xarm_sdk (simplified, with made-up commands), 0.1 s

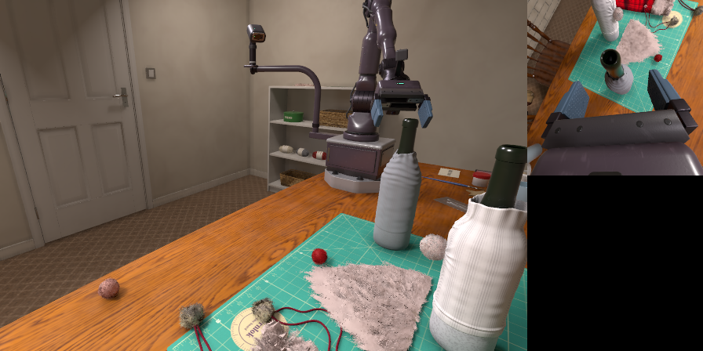R 344 215 300, 66 41 -63, 53 -85 0, 94. Camera 1053 381 372, -74 -60 -31, -63 78 1
arm.set_servo_cartesian([344.2, 214.9, 299.5, 179.8, -51.0, 32.1])
arm.set_gripper_position(850)

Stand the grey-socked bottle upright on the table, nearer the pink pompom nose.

arm.set_servo_cartesian([346.4, 216.7, 296.3, 180.1, -52.4, 31.8])
